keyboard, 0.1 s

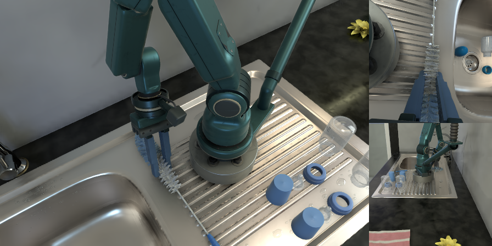R -76 522 280, 5 91 -42, -82 -21 -54, 18. Camera 546, -4 79 61, 100 5 0

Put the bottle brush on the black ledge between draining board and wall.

> a1 r8 w1 x18
